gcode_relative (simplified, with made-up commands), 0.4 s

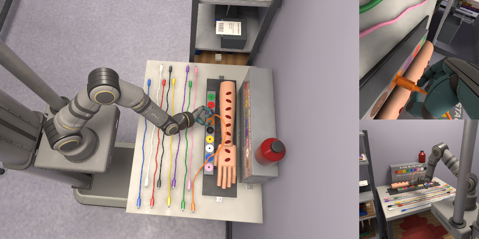R 585 161 890, 87 -16 -47, 18 98 1, 5, tips 15 27 90, 15 52 92, 5 36 63. Base. Camera 483 -229 1901, -4 35 -94, 100 8 -1

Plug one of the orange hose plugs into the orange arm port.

G91 G1 X4.5 Y3.9 Z-1.6 A-0.1 B0.5 C0.5 S5.1
